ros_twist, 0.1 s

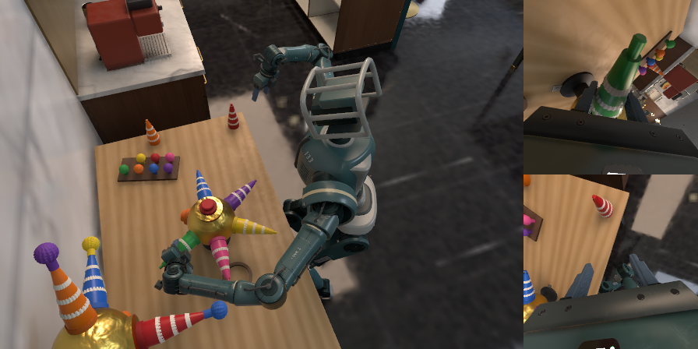R 339 -342 270, 25 -1 -97, -56 -82 -14, 66. L 546 329 128, 21 -77 -60, 58 -40 71, 46. Base. Camera 179 838 1334, 8 -58 -81, -99 -12 -1

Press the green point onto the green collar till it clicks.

right_twist: {linear: {x: 0.000, y: 0.000, z: 0.000}, angular: {x: 0.00, y: 0.00, z: 0.00}}
right_gripper: {position: 0.066}
left_twist: {linear: {x: 0.000, y: 0.000, z: 0.000}, angular: {x: 0.00, y: 0.00, z: 0.00}}
left_gripper: {position: 0.042}
cmd_vel: {linear: {x: 0.000, y: 0.000}, angular: {z: 0.00}}
